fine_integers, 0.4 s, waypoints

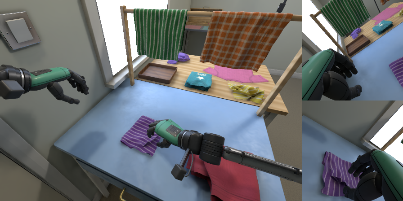R 449 29 839, 26 35 -90, 57 70 44, 29, tips 15 25 125, 21 69 125, 4 69 126, -12 70 122, -27 72 109. L 472 276 1018, 28 -22 -93, -87 36 -34, 24, tips 15 -27 124, 21 -66 125, 4 -67 125, -12 -67 121, -27 -69 109. Base. Head 6 32. Camera 155 9 1282, 76 8 -64, 10 -100 -2
44871,2929,83926,9747,27707,6491,2907,1500,2515,12450,2100,6932,12536,441,6911,12570,-1234,7018,12162,-2746,7215,10923,47192,27583,101795,-16348,24902,-5180,2441,1508,-2704,12412,2096,-6611,12525,384,-6678,12479,-1224,-6694,12143,-2748,-6863,10944,0,0,0,998,5505

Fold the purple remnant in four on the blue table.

46429,2764,83030,6633,28679,7223,2942,1497,2416,12472,2097,6874,12472,443,6925,12581,-1236,7012,12165,-2747,7197,10923,47202,27599,101804,-16349,24902,-5179,2476,1493,-2673,12415,2095,-6693,12518,381,-6724,12468,-1222,-6699,12140,-2740,-6844,10937,2,1,1,984,5505
